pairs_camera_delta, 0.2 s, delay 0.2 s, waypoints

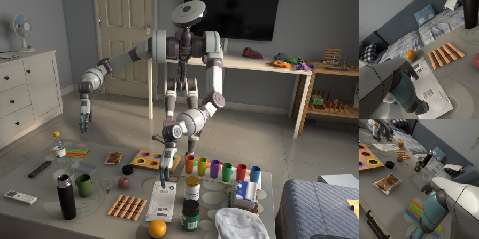R -601 37 1808, -3 91 41, 6 41 -91, 119, tips 21 -20 147, 30 136 148, 6 139 148. L -78 317 1459, -3 92 39, 8 -39 92, 52, tips 22 -8 153, 21 -107 155, 8 -55 93. Camera 967, 3 -91 -41

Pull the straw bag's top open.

R: position x=+0 y=+0 z=+0 thumb thumb_x=+0 thumb_y=-4 thumb_z=-1 index index_x=+0 index_y=+4 index_z=-2 middle middle_x=+0 middle_y=+2 middle_z=+0 | L: position x=+0 y=+5 z=+2 rotation rx=+0.1 ry=-0.1 rz=-0.3 grip=-1 thumb thumb_x=+0 thumb_y=+0 thumb_z=+0 index index_x=+0 index_y=+0 index_z=+0 middle middle_x=+0 middle_y=+0 middle_z=+0
